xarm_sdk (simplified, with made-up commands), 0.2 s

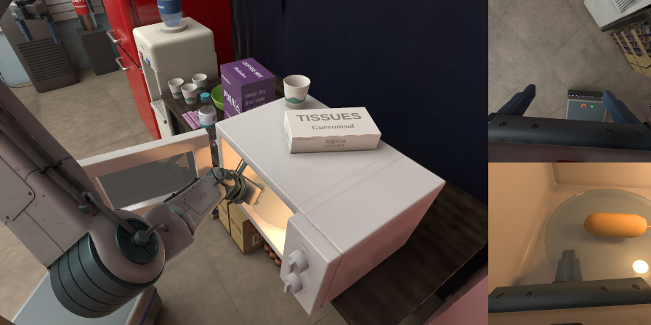R 389 -634 747, 64 -39 -66, -52 -86 0, 0. L 725 240 1009, 0 0 -100, 0 -100 0, 110. Camera -179 -728 1393, 71 17 -69, 22 -98 -2
right.set_servo_cartesian([388.9, -633.8, 747.4, 179.7, -48.8, -30.9])
right.set_gripper_position(0)
left.set_servo_cartesian([724.6, 239.7, 1008.6, -179.9, 0.0, 0.0])
left.set_gripper_position(850)

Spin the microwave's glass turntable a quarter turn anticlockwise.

right.set_servo_cartesian([362.4, -638.6, 743.9, 179.6, -48.1, -36.3])
left.set_servo_cartesian([724.7, 239.3, 1008.8, -179.9, 0.0, 0.0])
